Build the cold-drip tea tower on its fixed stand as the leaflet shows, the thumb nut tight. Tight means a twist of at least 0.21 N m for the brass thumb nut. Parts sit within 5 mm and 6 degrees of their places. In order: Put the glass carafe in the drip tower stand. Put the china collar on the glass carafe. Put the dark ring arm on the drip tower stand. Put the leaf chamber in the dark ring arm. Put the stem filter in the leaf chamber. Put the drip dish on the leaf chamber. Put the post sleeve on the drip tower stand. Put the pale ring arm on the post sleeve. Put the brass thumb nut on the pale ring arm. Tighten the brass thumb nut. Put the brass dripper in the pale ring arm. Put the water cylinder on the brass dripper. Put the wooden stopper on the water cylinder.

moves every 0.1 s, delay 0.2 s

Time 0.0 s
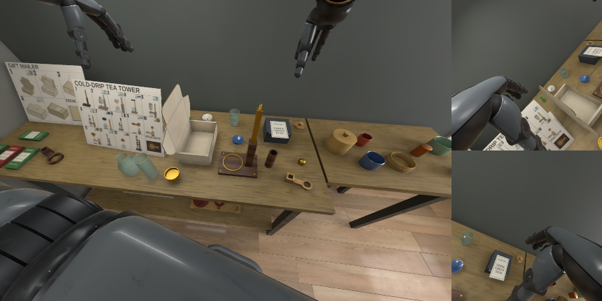C552 R552542358500600501538499593096t517487622i529606624m506607625r482607621e598520269 L427535353500600499463499407096t517513622i529394623m506393625r482393621e381549276 E522551

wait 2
Lr501511501
Lr504542495
Lr505564469
Lr504554450
Lr502527455
hold
Lr500501492
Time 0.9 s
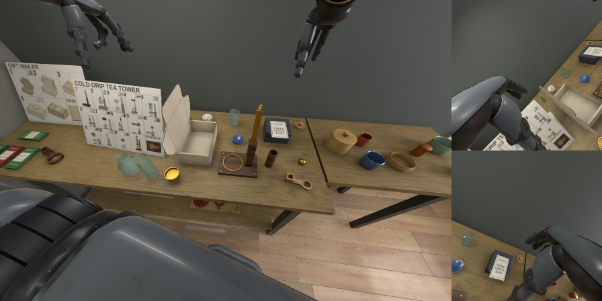C552 R552542358500600501538499593096t517487622i529606624m506607625r482607621e598520269 L427535353500600499463499407096t517513622i529394623m506393625r487455595e381549276 E522551

Lm500501500r500499495
L497506498500501500500t500494502i499506501m500506500r500499496
L493516496500502500500t500489502i499511501m500512500
L488527494500503500500t500488502i499508501m500512500
L485536492500504500500t500494500i500505500m500505500
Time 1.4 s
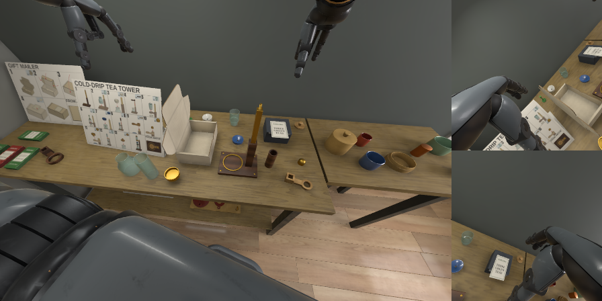C552 R552542358500600501538499593096t517487622i529606624m506607625r482607621e598520269 L426536353500600499462499407096t517512622i529395624m506395625r487460568e381550276 E522551

L482542490500505500500t500497500i500504500m500504500
L481544490500505500500t500498500e501536475
L481545490500505500500t500492501i500504501m500506500r500500499e503533472
L481545489500506500500t500499500i500501500m500501500r500500499e505531471
L481546489500506501500t500495500i500504500m500503500
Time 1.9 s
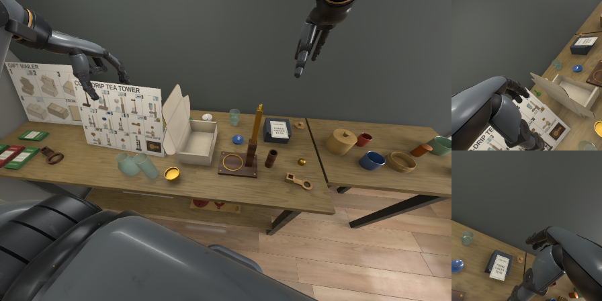C552 R552542358500600501538499593096t517487622i529606624m506607625r482607621e598520269 L418557348500600500455500411078t517501624i528407625m506406625r487460567e380568266 E522551

L481546490500505501500t500488500i499507500m500506500r500500497
L480545490500505500500t500502499i500499500m500499500r500500501
L481545490500505500500m500497500r500500501
L482543490500505500500
L483540491500505500500
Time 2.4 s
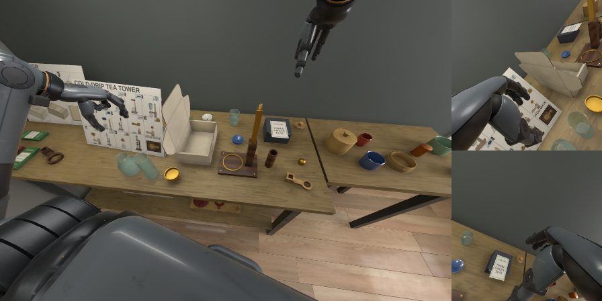C552 R552542358500600501538499593096t517487622i529606624m506607625r482607621e598520269 L407582342500600500446500416061t517491624i527413625m506412625r487460565e385584250 E522551

L486535493500504501500
L489530494500503501500
L492524495500502500500
L494519497
L497512499
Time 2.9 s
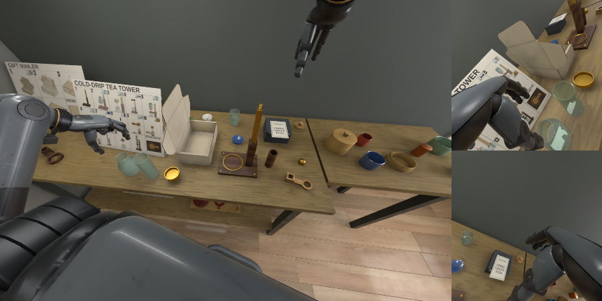C552 R552542358500600501538499593096t517487622i529606624m506607625r482607621e598520269 L398604338500600500439500421074t517499623i528408625m506408625r487460567e390591240 E522551

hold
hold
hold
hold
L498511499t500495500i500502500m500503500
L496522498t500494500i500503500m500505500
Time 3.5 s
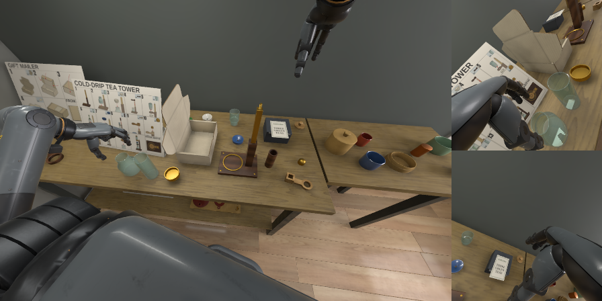C552 R552542358500600501538499593096t517487622i529606624m506607625r482607621e598520269 L397609337500600500438500421074t517499623i528408625m506408625r487460567e392593238 E522551

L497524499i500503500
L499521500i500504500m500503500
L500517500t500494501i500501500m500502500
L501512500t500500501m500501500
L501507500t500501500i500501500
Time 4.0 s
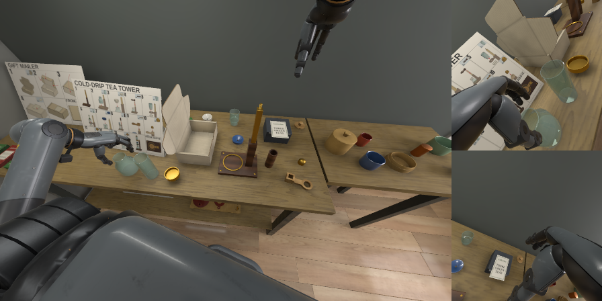C552 R552542358500600501538499593096t517487622i529606624m506607625r482607621e598520269 L395620336500600500438500421064t517493623i527412625m506412625r487460567e394595236 E522551

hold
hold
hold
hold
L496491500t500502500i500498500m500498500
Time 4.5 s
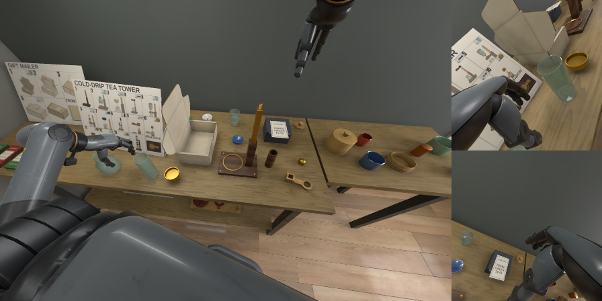C552 R552542358500600501538499593096t517487622i529606624m506607625r482607621e598520269 L396623336500600500438500421064t517493623i527413625m506413625r487460567e395596235 E522551

L491482500t500506500i501494500m500494500
L482478501t500505500
L474478502t500504500
L469481502
L468486502
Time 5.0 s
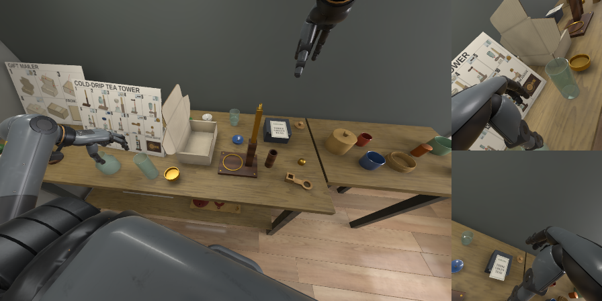C552 R552542358500600501538499593096t517487622i529606624m506607625r482607621e598520269 L390615337500600500438500421074t517498624i528408625m506408625r487460567e393594237 E522551

L471490502499500501500
L476493502
L482498501
L487502501
L493502500
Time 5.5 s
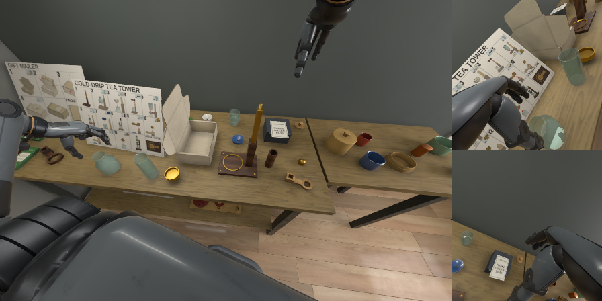C552 R552542358500600501538499593096t517487622i529606624m506607625r482607621e598520269 L375609338500600500438500421075t517499623i528407625m506407625r487460567e388589243 E522551

hold
hold
hold
L500511501t500494500i500504500m500505500
L500522502501500499500
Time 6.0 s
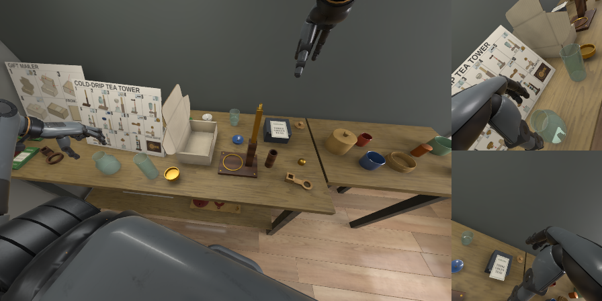C552 R552542358500600501538499593096t517487622i529606624m506607625r482607621e598520269 L372609338500600500438499421075t517499623i528407625m506407625r487460567e388588244 E522551

L501524502m500505500
L500522501t500499500i500499500m500501500e503503496
L500517500t500494500i500502500m500503500r500500499e502502497
L500512499t500499500i500501500m500501500r500500501
L501507500t500497500i500501500m500502500r500501500
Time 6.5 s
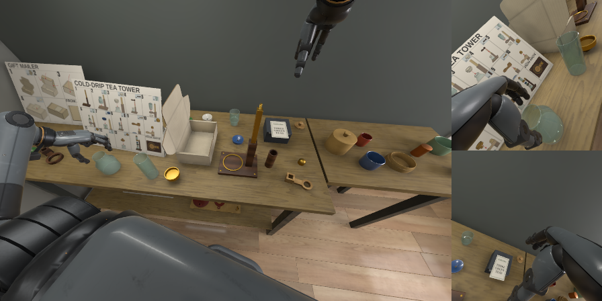C552 R552542358500600501538499593096t517487622i529606624m506607625r482607621e598520269 L372620339501600500438500421066t517494624i527410625m506412625r487460567e389591243 E522551

Lt500502500i500502500m500499500r500500501
Lt500502500
hold
Lt500497500i500501500m500503500
Lt500495500i500504500m500505500
Lm500505500
Lt500495500i500504500m500505500
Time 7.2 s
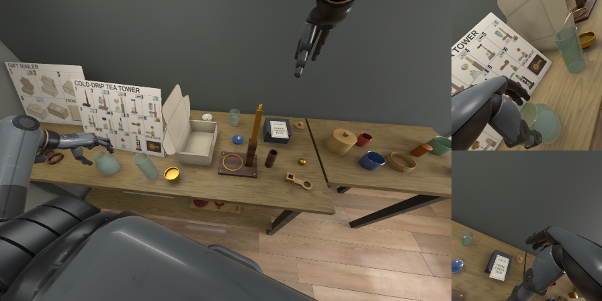C552 R552542358500600501538499593096t517487622i529606624m506607625r482607621e598520269 L372623339500600500438501421062t517492624i527414625m506413625r487460567e390592243 E522551

Lt500496500i500504500m500505500
Lt500496500i500504500m500505500
Lt500496500i500505500m500505500
Lt500501500i500505500m500505500
Li499506500m500505500
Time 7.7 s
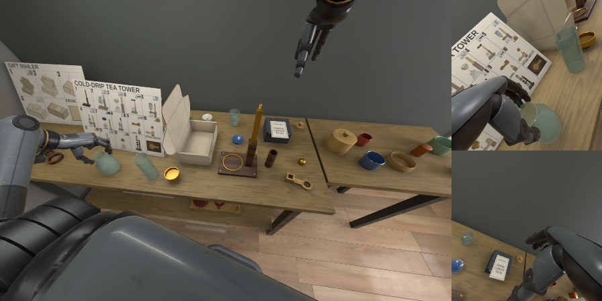C552 R552542358500600501538499593096t517487622i529606624m506607625r482607621e598520269 L372623339500600500438501421049t517486624i527419625m506421625r487460567e390592242 E522551

Li499506500m500505500
Li499506500m500500499
Lt500499500i500501500m500501500
Lt501491499i500503499m500503499r500500498
Lt501483498i500506498m500507498r500500497
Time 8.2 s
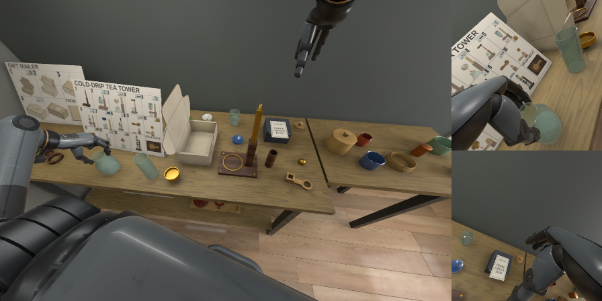C552 R552542358500600501538499593096t517487622i529606624m506607625r482607621e598520269 L372623339500600500438501421044t517487624i526427625m506427624r487460567e390592242 E522551

Lt501479497i499509498m500509498
Lt501481497r500500497
Lt501481497i499511498m500510498r500500497
Lm500510497r500500497
Lt502481497r500500497
L500498499i499510498r500500497
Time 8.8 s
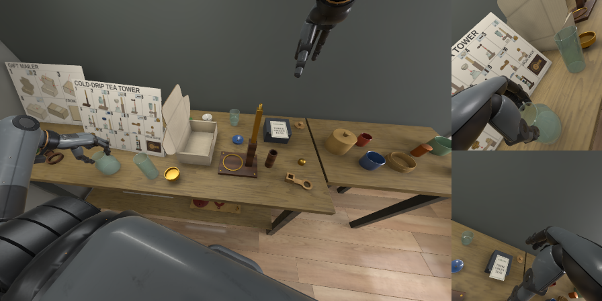C552 R552542358500600501538499593096t517487622i529606624m506607625r482607621e598520269 L372623339500600500438500421040t516484623i526427625m506428625r487460562e390592242 E522551

L500489499
L501479499r500499497
L505469498
L508462495
L511462494
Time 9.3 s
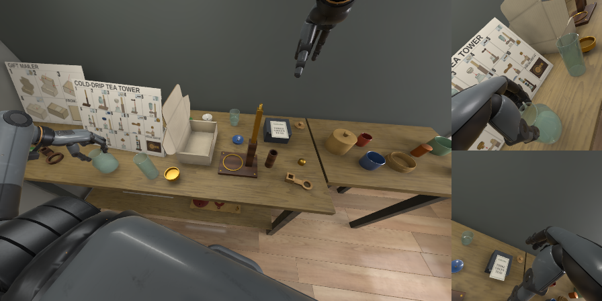C552 R552542358500600501538499593096t517487622i529606624m506607625r482607621e598520269 L373617338500600500438501421040t516484624i526428625m506428624r487459558e389591242 E522551

L512465493r500499499
L512470493
L511476494
L509484495
L507490496
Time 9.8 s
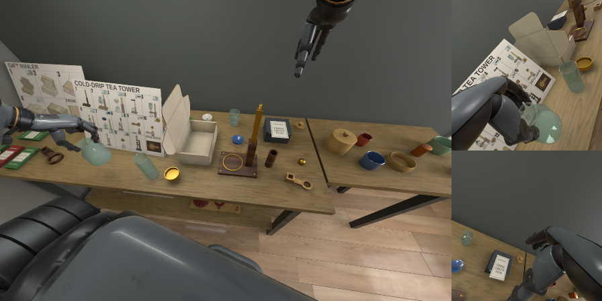C552 R552542358500600501538499593096t517487622i529606624m506607625r482607621e598520269 L378598335500600501438501421040t516484624i526428625m506428624r487458557e387587242 E522551

L504496497
L501499499
hold
hold
R500499499 L500498500
R501495499e500495500 L500495500e499493499
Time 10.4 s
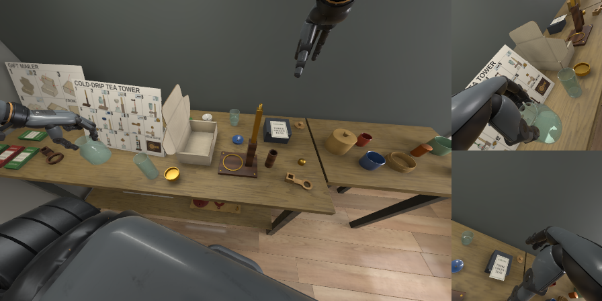C552 R552542358500600501538499593096t517487622i529606624m506607625r482607621e598520269 L381594334500600501438501421040t516484624i526428625m506428624r486458557e387586241 E522551

R501489500e500489500 L500490500e499487499
R500484500e500484500 L501485499e500483500
R500481499e500481500 L501480499e500481500
R500477499e499479500 L500476499e499479501
R500476500e499479500 L500475500e499479502
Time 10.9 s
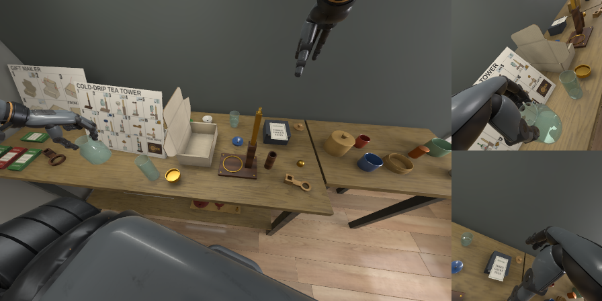C552 R552542358500600501538499593096t517487622i529606624m506607625r482607621e598519269 L381594334500600500438501421040t516484624i526428625m506428624r486458557e387586241 E522551

R500477500e499479500 L500477500e499479502
R500480500e500480500 L500480500e500480500
R501480500e500480500 L500479500e500479500
R500479500e500480500 L500478500e500479501
R500480499e500480500 L500480499e500480500
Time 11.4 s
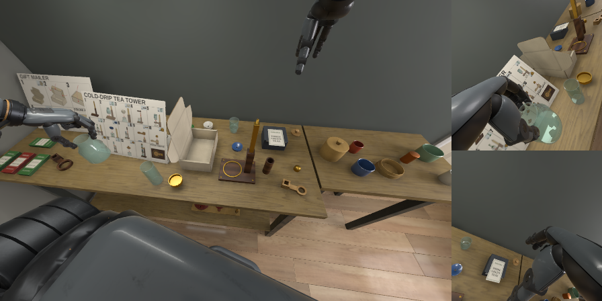C552 R552540358500600501538499593096t517487622i529606624m506607625r482607621e598519269 L381593334500600500438501421040t516484624i526428625m506428624r486458557e386585241 E522551

R500480499e500480500 L500480499e500480500
R500480500e500480500 L500480500e500480500
R500480500e500480500 L501480500e500479501
R501480500e500480500 L501479500e500479501
R501479500e500479500 L500478500e500479501
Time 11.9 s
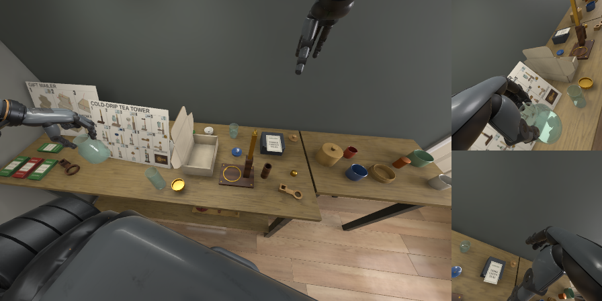C552 R552540358500600501538499593096t517487622i529606624m506607625r482607621e598519269 L381593334500600501438501421040t516484624i526428625m506428624r486458557e386585241 E522551

R501479499e500479500 L500479500e500479500
R500480499e500480500 L500480500e500479500
R500480500e500480500 L500479499e500479500
R500479500e500479500 L500479499t503480496r500499500e500479500
R500479500e500479500 L501479500e500479500
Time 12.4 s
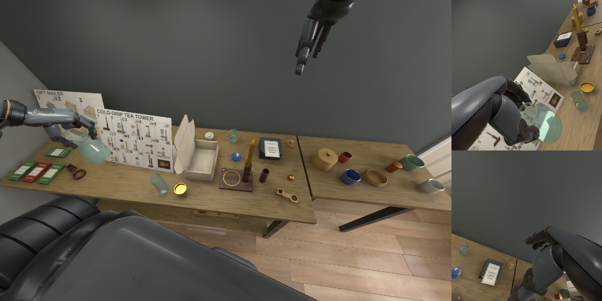C552 R552540358500600501538499593096t517487622i529606624m506607625r482607621e598519269 L381593334500600501438501421040t516484624i526428625m506428624r486458557e386585241 E522551

R500480499e500479500 L501479500e500479501
R500481499e501480500 L500480500e500479500
R501483500e501481500 L500483499e501480499
R501488500e501485500 L500488499e501485499
R500494500e501492500 L500493500e500492500
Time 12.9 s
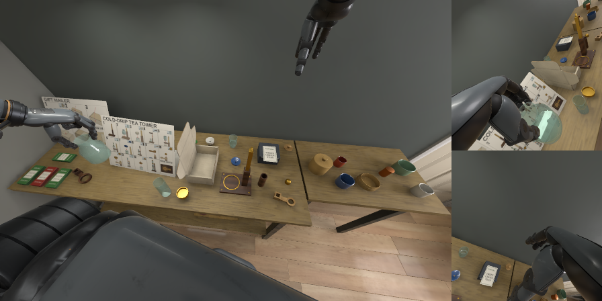C552 R552541358500600501538499593096t517487622i529606624m506607625r482607621e598519269 L381593334500600501438501421040t517484623i526427625m506428624r486457557e386585241 E522551

R500498500
hold
hold
hold
hold
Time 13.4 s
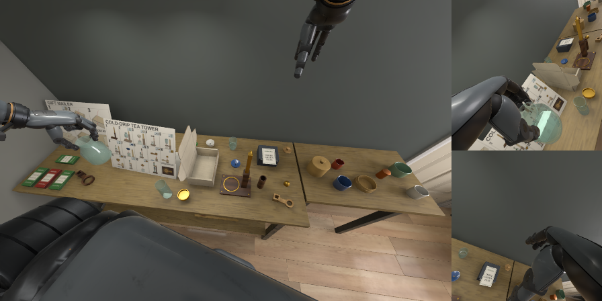C552 R552542358500600501538499593096t517487622i529606623m506607625r482607621e598520269 L381595334500600500438501421040t517484623i526427625m506428624r486457557e387586241 E522551

B500500498
B500500492
B500500481
B500500470
R503500499 L503499500 B500500460
L503499500500501501500 B500500452
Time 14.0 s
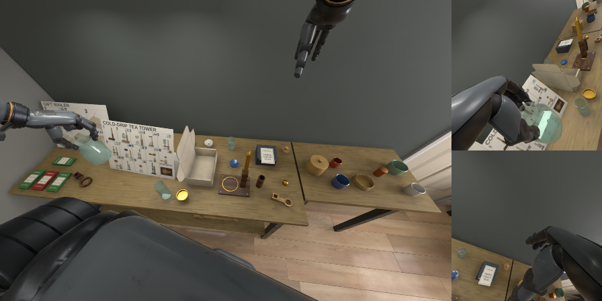C552 R552542358500600501538499593096t517487622i529606623m506607625r482607621e599520269 L381594334501600501438501421040t517484623i526427625m506428624r486457557e387586241 E522551

R503500499 L502499500 B500500444
B500500438
L501499500 B500500432
R501499499 B500500427
B500500424
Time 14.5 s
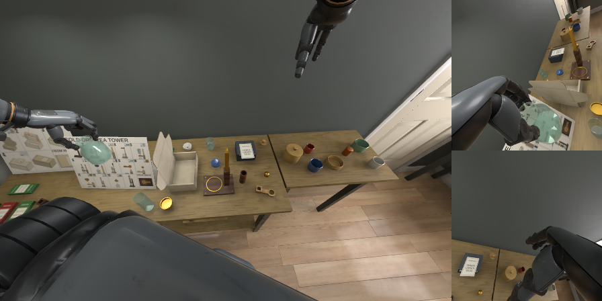C552 R552542358500600501538499593096t517487622i529606623m506607625r482607621e598520269 L381595334500600501438500422040t517484623i526427625m506428624r486457557e387586241 E522551

Lt501481497 B500500421
B500500421
L501499500 B500500421
B500500423
B500500427
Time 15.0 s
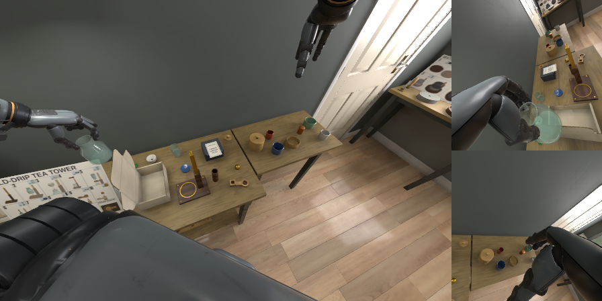C552 R553542358500600501538499593096t517487622i529606623m506607625r482607621e598520268 L381594334500600500438500422040t517484623i526427625m506428624r486457557e386586241 E522551

B500500432
L499499499 B500500438
B500500444
B500500453
R499500500 B500500462
